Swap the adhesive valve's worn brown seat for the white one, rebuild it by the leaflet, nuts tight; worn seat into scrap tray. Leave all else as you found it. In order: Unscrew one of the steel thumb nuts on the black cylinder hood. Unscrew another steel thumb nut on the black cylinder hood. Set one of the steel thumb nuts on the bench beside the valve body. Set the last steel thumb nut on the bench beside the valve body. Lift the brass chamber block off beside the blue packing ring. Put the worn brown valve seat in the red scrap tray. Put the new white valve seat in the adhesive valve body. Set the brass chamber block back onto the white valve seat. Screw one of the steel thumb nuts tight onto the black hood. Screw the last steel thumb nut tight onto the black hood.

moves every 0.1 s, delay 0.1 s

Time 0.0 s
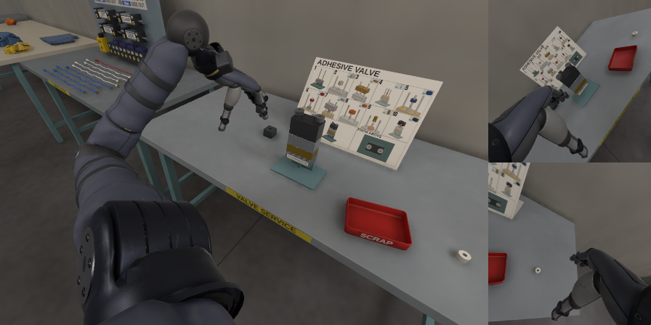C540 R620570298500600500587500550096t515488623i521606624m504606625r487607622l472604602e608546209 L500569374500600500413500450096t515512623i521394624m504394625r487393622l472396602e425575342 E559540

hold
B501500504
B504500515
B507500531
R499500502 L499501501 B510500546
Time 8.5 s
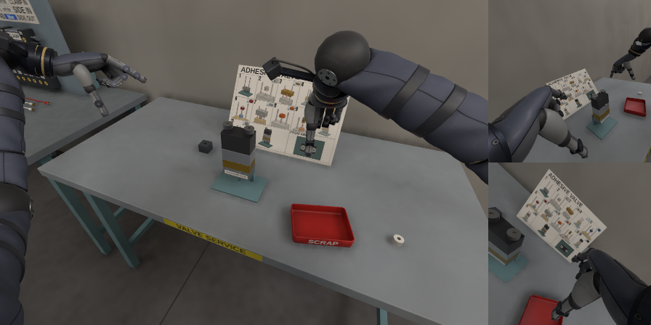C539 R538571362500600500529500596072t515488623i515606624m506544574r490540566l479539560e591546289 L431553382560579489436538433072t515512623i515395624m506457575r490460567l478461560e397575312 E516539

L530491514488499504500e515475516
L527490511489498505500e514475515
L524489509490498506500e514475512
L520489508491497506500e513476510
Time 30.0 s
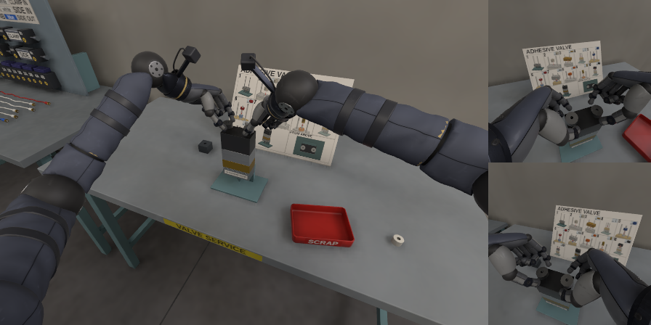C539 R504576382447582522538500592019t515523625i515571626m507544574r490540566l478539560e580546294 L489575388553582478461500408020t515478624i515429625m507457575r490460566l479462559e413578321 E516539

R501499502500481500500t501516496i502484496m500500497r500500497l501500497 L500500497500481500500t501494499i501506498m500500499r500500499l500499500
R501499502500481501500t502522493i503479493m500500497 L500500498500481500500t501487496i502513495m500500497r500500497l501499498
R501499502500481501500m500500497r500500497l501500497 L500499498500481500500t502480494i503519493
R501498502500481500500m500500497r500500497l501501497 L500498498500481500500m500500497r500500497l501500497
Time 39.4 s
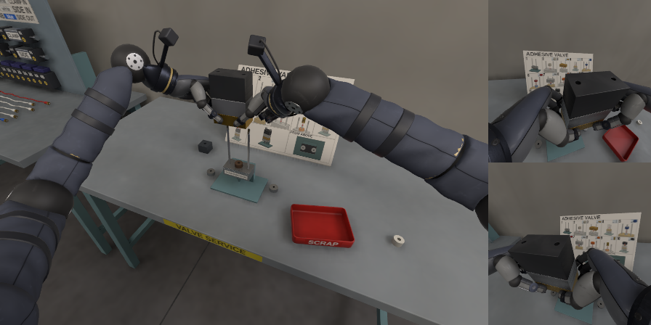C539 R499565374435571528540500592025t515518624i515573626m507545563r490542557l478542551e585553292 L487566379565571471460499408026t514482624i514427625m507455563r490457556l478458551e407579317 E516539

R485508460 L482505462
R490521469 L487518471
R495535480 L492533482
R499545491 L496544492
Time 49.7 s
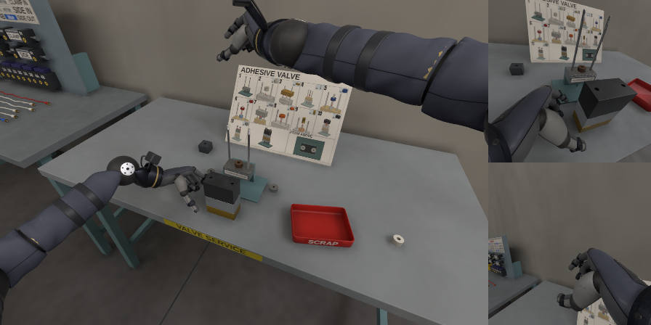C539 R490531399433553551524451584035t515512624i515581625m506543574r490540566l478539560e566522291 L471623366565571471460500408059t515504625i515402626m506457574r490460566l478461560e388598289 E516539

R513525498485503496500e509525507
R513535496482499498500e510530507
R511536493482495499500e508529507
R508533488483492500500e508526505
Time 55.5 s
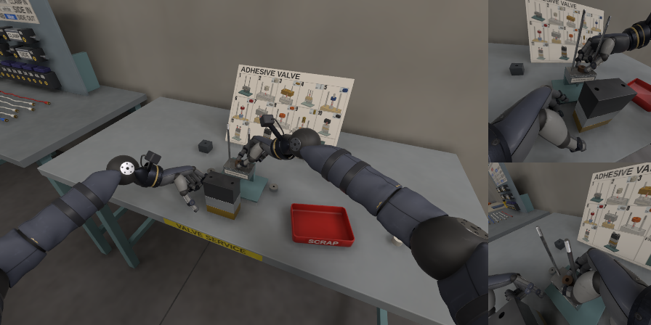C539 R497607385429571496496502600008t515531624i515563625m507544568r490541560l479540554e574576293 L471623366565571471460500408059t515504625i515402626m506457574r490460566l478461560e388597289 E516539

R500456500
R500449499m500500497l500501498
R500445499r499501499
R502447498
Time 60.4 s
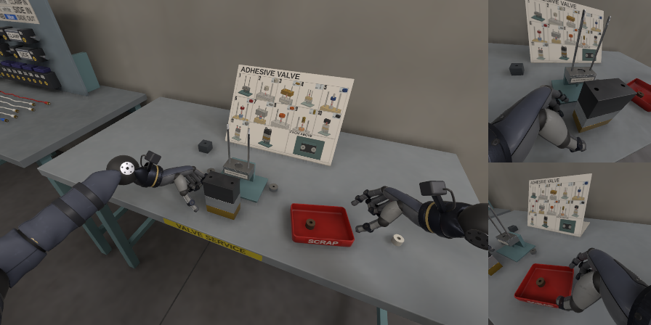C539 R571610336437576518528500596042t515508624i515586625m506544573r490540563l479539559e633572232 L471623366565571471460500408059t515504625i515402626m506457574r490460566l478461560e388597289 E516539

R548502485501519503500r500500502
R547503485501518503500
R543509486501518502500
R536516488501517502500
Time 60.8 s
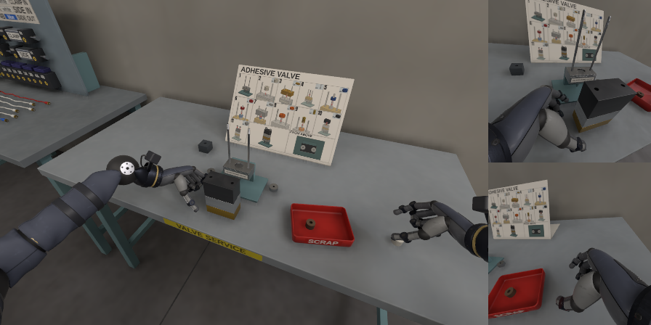C539 R592611330442572537554500584042t515507624i515586625m506544574r490540566l479539560e635568216 L471623366565571471460500408059t515504625i515402626m506457574r490460566l478461560e388597289 E516539

R521521493501512501500
R507523497501507501500
R500517500
R499508500500501500500
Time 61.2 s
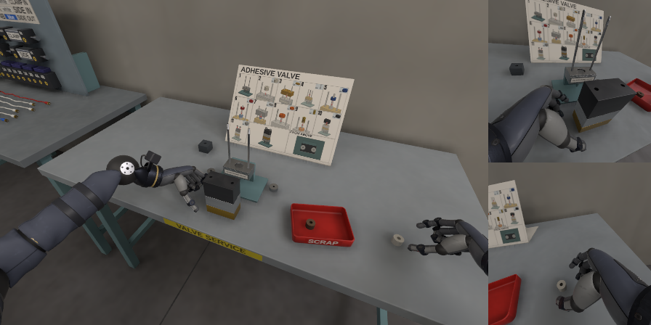C539 R602619326448571548568500573042t515507624i515586625m506544574r490540566l479539560e635569210 L471623366565571471460500408059t515504625i515402626m506457574r490460566l478461560e388597289 E516539

R500501500
hold
hold
hold
R495508506t500509500i500491500
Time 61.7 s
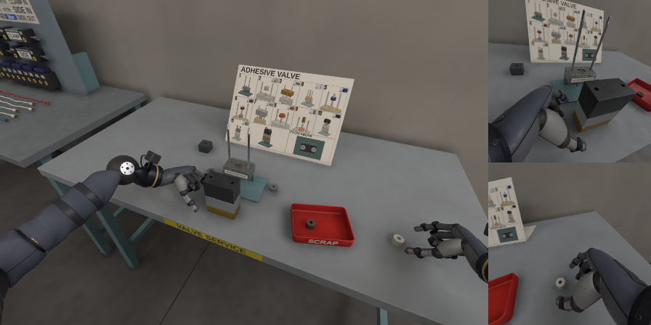C539 R602621326448571549569500573042t515507624i515586625m506544574r490540566l479539560e635570211 L471623366565571471460500408059t515504625i515402626m506457574r490460566l478461560e388597289 E516539

R490515512t500512500i500487500e497514515
R490517511t500512500i500488500e497513515
R494513507t500509500i500488500
R497507503t500508500i500488500
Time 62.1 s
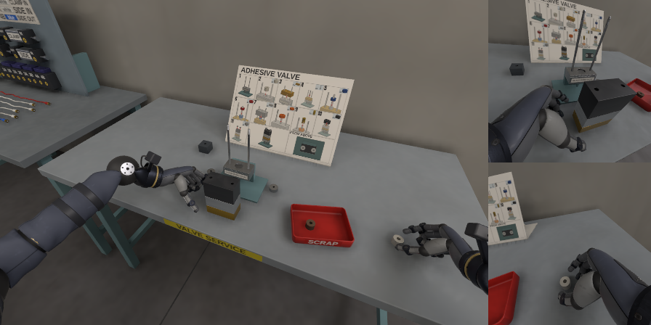C539 R599626330448571548569500573026t515518624i515574625m506544574r490540566l479539560e634574215 L471623366565571471460500408059t515504625i515402626m506457574r490460566l478461560e388597289 E516539

Rt500508500i500489500
Rt500509500i500495500
Rt501500500i500498500
Rt501504499i501493498m500500498r500500499l500500499
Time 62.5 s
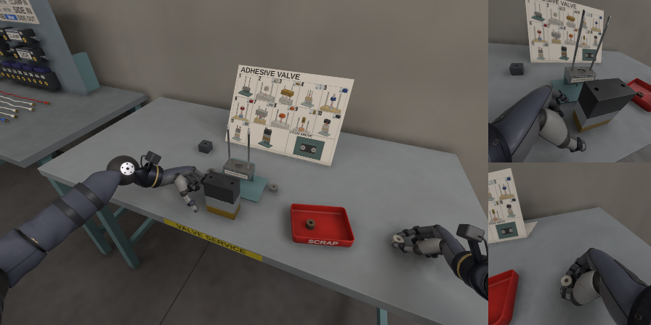C539 R598628331448571549569500573011t515527624i515563626m506544574r490540566l479539560e634576216 L471623366565571471460500408059t515504625i515402626m506457574r490460566l478461560e388597289 E516539

Rt501509497i502487496m500500497r500500497l501500497
Rt501513496i503486495m500500497
Ri502488496m500500497r500500497l501501497
Rt501514496i502487496m500500497r500500497l501501497
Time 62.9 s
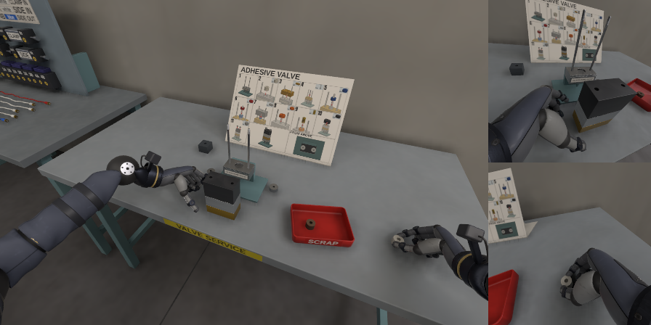C539 R598628331448571549569500573009t515528624i516560625m506544572r490540563l479539557e634576216 L471623366565571471460500408059t515504625i515402626m506457574r490460566l478461560e388597289 E516539

Rm500500497
R500497500m500500497r500500497l500500498
R500486500
R499472502m500500497r500501497l500500498
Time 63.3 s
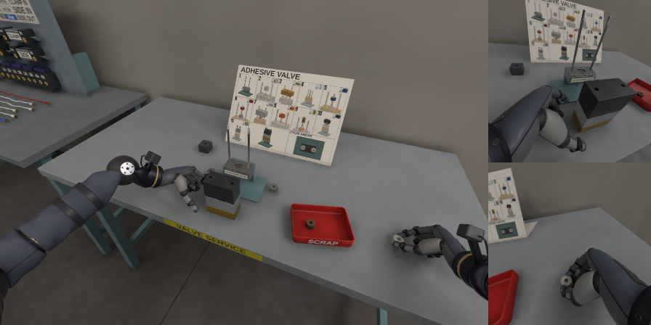C539 R598627331448571549569500573009t515528624i516560625m506544568r490540560l479540554e634575216 L471623366565571471460500408059t515504625i515402626m506457574r490460566l478461560e388597289 E516539

R491462507500497500500
R480460512500493500500m500500497l500501498
R469466517500490500500
R461473521500488500500m500501498r500501499l500501499
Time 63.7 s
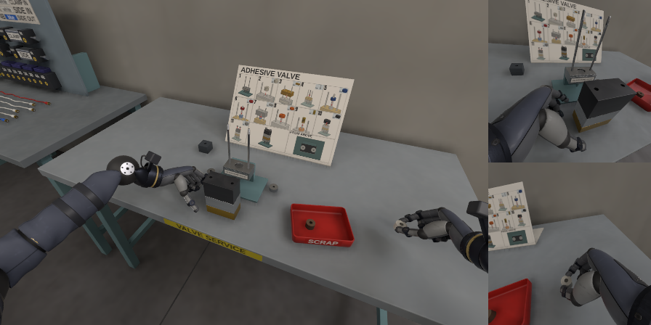C539 R594613334446571546565500576009t515528624i516560625m506544565r490541557l479540552e635571219 L471623366565571471460500408059t515504625i515402626m506457574r490460566l478461560e388597289 E516539

R458476523500488500500
R457477523500489500500
R458477523500489500500t501513497r499501499l500501499e491499539
R458476522501489500500
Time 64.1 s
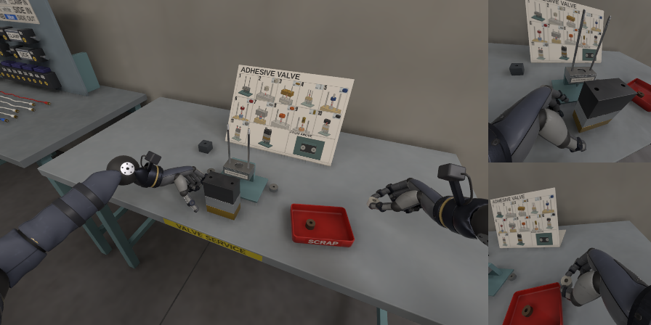C539 R576602343439571536551500586010t515528624i516560625m506545563r490542557l478541551e632573234 L471623366565571471460500408059t515504625i515402626m506457574r490460566l478461560e388597289 E516539

R458476522501489500500
R457477523500488500500
R458477523500488500500
R458477523500489500500
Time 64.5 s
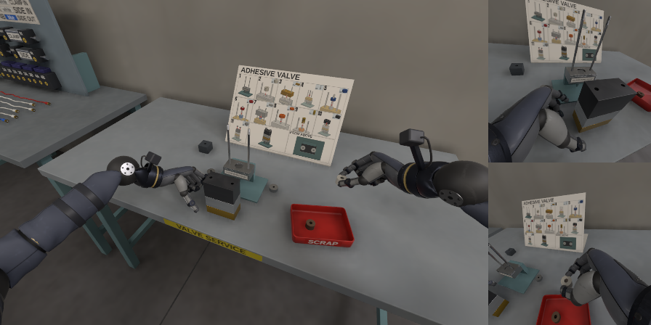C539 R558592353434571525536500593010t515528624i516560625m506545563r490542556l478542551e626572252 L471623366565571471460500408059t515504625i515402626m506457574r490460566l478461560e388598289 E516539

R458477522500489500500
R457476522501489500500
R458476523501489500500
R458476523500489500500
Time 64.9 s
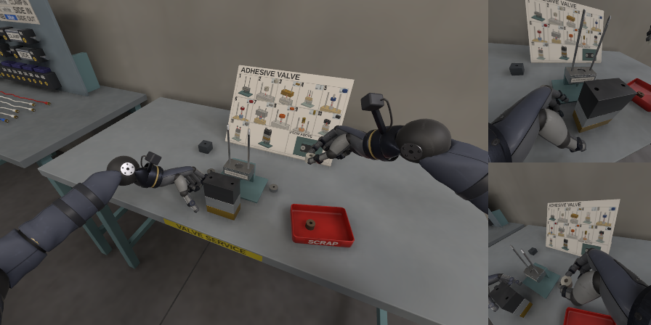C539 R539582362431571513519500598010t515528624i516560625m506545563r490542556l478542551e616568269 L471623366565571471460500408059t515504625i515402626m506457574r490460566l478461560e389598289 E516539

R457477523500489500500
R457479523500490500500
R456483524501492500500
R455489525501495500500
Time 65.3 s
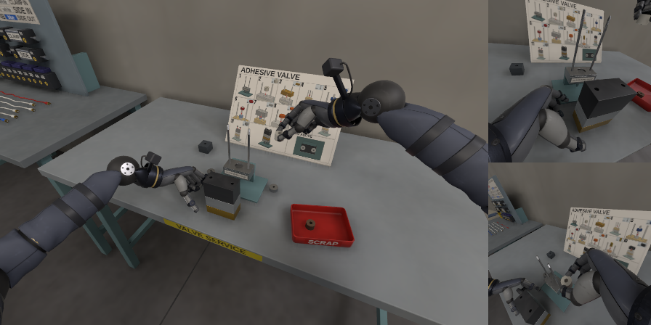C539 R521573372429571501502501600010t515528624i516560625m506545563r490542556l478542551e600563284 L471623366565571471460500408059t515504625i515402626m506457574r490460566l478461560e389598289 E516539

R454496525
R457503524
R470522517
R485541509
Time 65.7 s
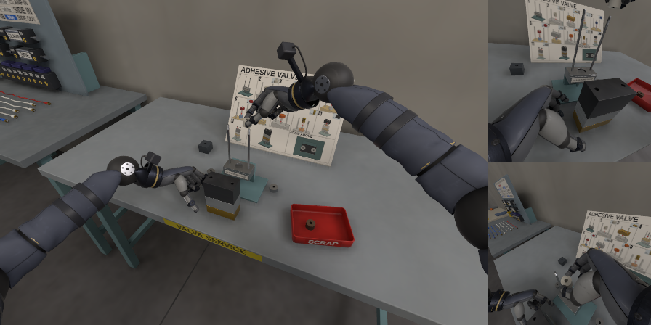C539 R501570383430571497497500600010t515528624i516560625m506545563r490542556l478542550e579559295 L471623366565571471460500408059t515504625i515402626m506457574r490460566l478461560e389598289 E516539

R496552504
R500552501
R501549500
R500544500500500500500
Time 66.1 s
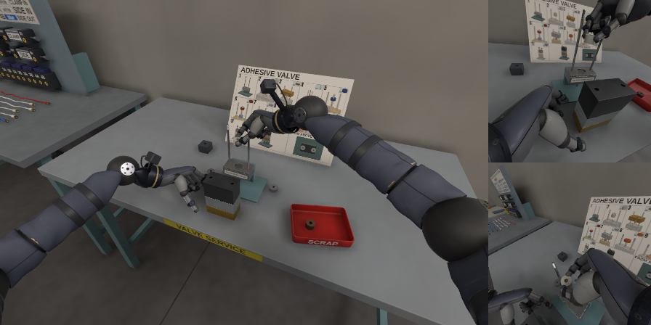C539 R497590385429571498497500600010t515528624i516560625m506545563r490542556l478542551e575568295 L471623366565571471460500408059t515504625i515402626m506457574r490460566l478461560e388598289 E516539

R500532500
R500520499
R501509500
R501505500
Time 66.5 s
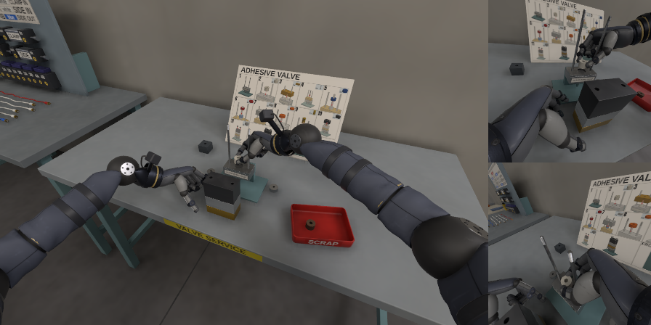C539 R497604385429571498497500600010t515528624i516560625m506545563r490542556l478542550e574576293 L471623366565571471460500408059t515504625i515402626m506457574r490460566l478461560e389598289 E516539

hold
hold
hold
R501501501
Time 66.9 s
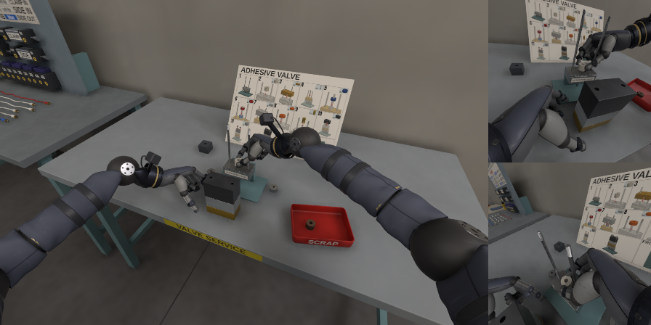C539 R497606386429571498497500600010t515528624i516560625m506545563r490542556l478542551e574577293 L471623366565571471460500408059t515504625i515402626m506457574r490460566l478461560e389598289 E516539

R502503502
R500502501
R498501498
R498500496
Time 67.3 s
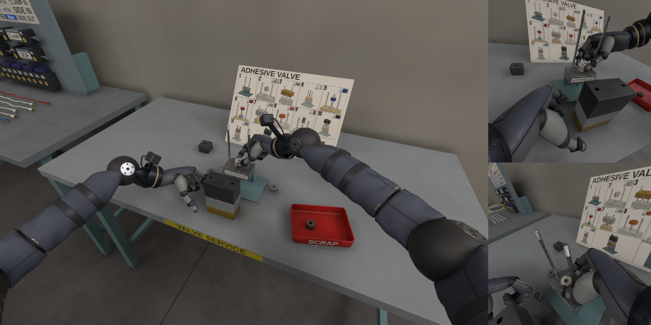C539 R497607386429571498497500600010t515528624i516560625m506545563r490542556l478542550e573577293 L471623366565571471460500408059t515504625i515402626m506457574r490460566l478461560e389598289 E516539

R501501495
R504500498
R505500501
R502500503
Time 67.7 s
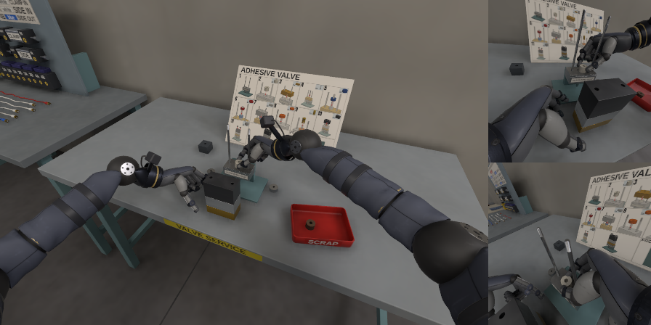C539 R498607385429571498497500600010t516528624i516560625m506545563r490542556l478542550e575577293 L471623366565571471460500408059t515504625i515402626m506457574r490460566l478461560e389598289 E516539

R499501504
R499501502
R499502499
R500502498
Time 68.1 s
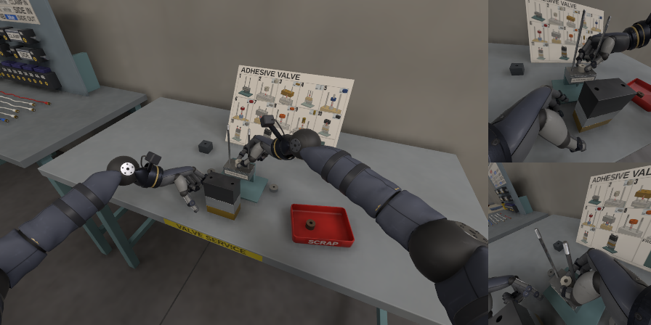C539 R498607386429571498497500600010t516527624i516560625m506545563r490542556l478542550e574577293 L471623366565571471460500408059t515504625i515402626m506457574r490460566l478461560e389598289 E516539

hold
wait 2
Rt500507498i501494498
R500499500t501500500i500499500
Rt500498500i500501500
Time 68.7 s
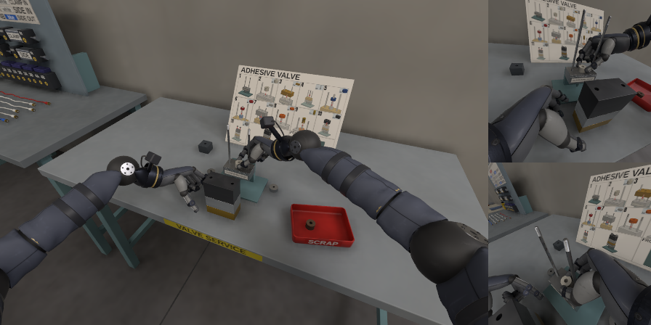C539 R498608385429571498497500600010t516527624i516560625m506545563r490542556l478542550e574578293 L471623366565571471460500408059t515504625i515402626m506457574r490460566l478461560e389598289 E516539

R501499500t500497500i500503500
R505498500t500497500i500504500
R510498499t500493500i500510500m500500502r500499502l500499501
R517499495t499486500i499518500m500501504r501497503l501498505
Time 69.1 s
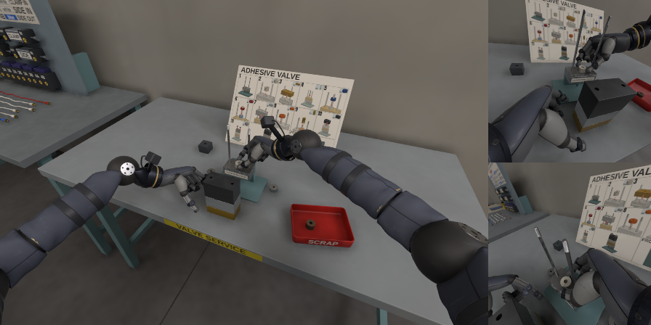C539 R499607385429571498497500600015t516524624i516563625m506545563r490542556l478542550e575577293 L471623366565571471460500408059t515504625i515402626m506457574r490460566l478461560e389598289 E516539

R524500489500501500500t499479500i499524500m500500506r500499506l500499504
R529501478500505500500t499476500i499525500m500500506r500499504l501498504
R528503468500508500500t500485500i500517500m500499505r500500503l501499504
R517505458500511500500m500499504r500500502l501499504e542510474
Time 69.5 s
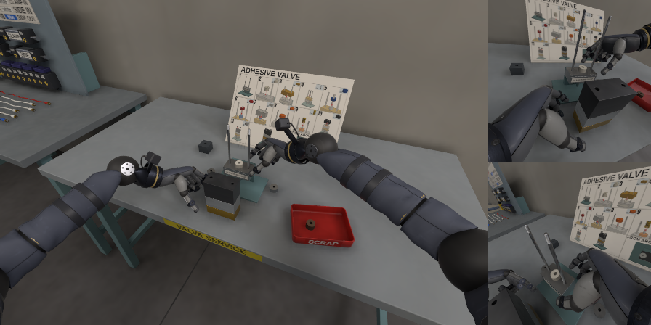C539 R508607380430571501501500600049t515503625i515589626m506545569r490540561l478540555e586578288 L471623366565570471460500408059t515504625i515402626m506457574r490460566l478461560e389598289 E516539

R504507453499512500500m500499503r500500502
R493512452499513500500r500500502
R487517456500513500500r500500502l500500501
R481524467500513501500m500500501r500500502
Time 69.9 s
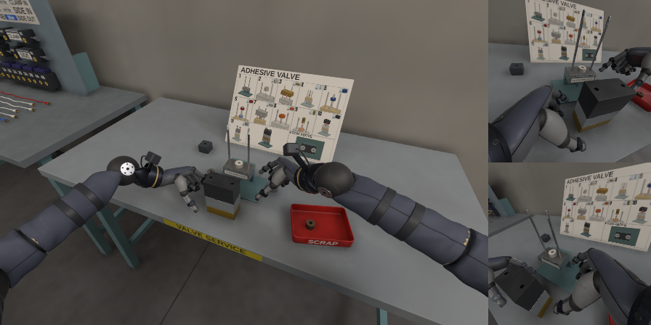C539 R511611362431571513519500598059t515496624i515597626m506544574r490540564l479539559e600585278 L471623366565570471460500408059t515504625i515402626m506457574r490460566l478461560e389598289 E516539

R478527479500513501500
R478523491500511500500
R481516501500508500500
R489509504
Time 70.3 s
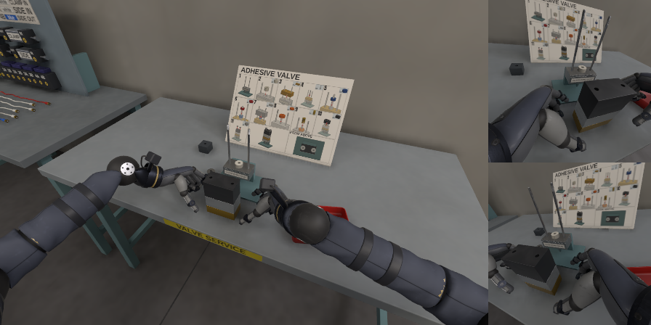C539 R503621352434571526537500593059t515496624i515597626m506544574r490540566l479539559e593598274 L471623366565571471460500408059t515504625i515402626m506457574r490460566l478461560e389598289 E516539

R495504502
hold
hold
hold
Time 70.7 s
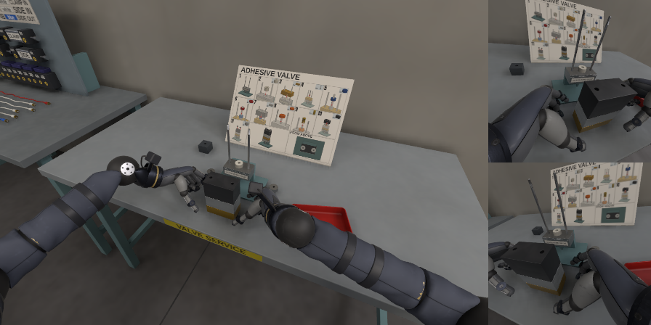C539 R500623354435571528540500592059t515496624i515597626m506544574r490540566l479539559e589601275 L471623366565571471460500408059t515504625i515402626m506457574r490460566l478461560e389598289 E516539

R488507504t500504500i500497500e495486513 L511507495500499500500t500497500i500503500
R477514508499499500500t500512500i500489500e488476524 L521514491501498500500t500489500i500511500
R479512509i500489500e487476522 L520513491t500489500
R487508506t500511500i500490500e491482515 L513508495t500490500i500510500
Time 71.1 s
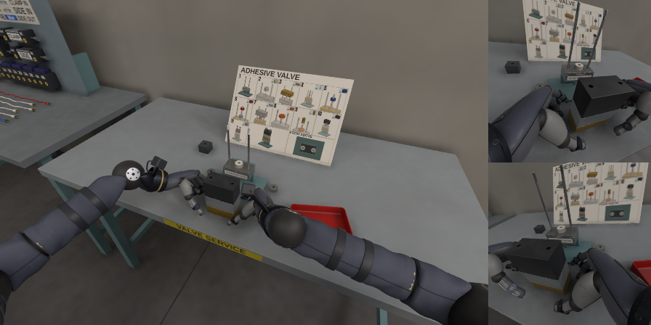C539 R495626355435571527539500592052t515501625i515593626m506544574r490540566l479539559e587595280 L475626364565571473461500408053t515500625i515407626m506457574r490460566l478461560e389599289 E516539

R494503502t500511500i500490500e496489508 L507503497t500490500i500510500
Rt500510500i500489500 Lt500490500i500510500
Rt500510500i500489500 Lt500491500i500510500
Rt500509500i500487500 Lt500491500i500512500
